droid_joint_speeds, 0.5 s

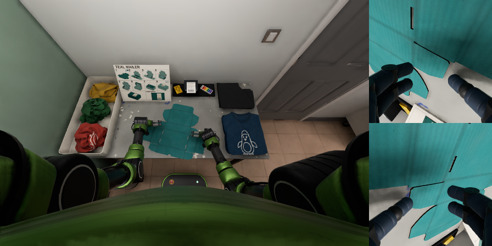R joints -16 -7 76 -20 -53 -58, 464 -88 39, 37 50 -78, -13 86 49, 44, tips 0 -32 146, 12 30 146, -12 30 146. L joints 7 6 62 -10 -46 -86, 549 218 38, 36 -50 -78, 14 86 -49, 45, tips 0 32 145, 12 -30 147, -12 -30 147. Torso joints 838. Base. Head 0 65. Camera 94 1 1022, 42 0 -91, 0 -100 0

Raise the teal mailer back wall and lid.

[-0.05, -0.08, 0.08, -0.02, -0.02, 0.06, 0.65, 0.000, -0.001, 0.002, 0.000, 0.000, 0.000, 0.000, 0.000, 0.000, -0.05, -0.18, 0.23, -0.02, -0.05, 0.05, 0.64, 0.000, 0.003, 0.000, 0.000, 0.000, 0.000, 0.000, 0.000, 0.000, -0.001, 0.000, 0.000, 0.000, 0.00, 0.00]
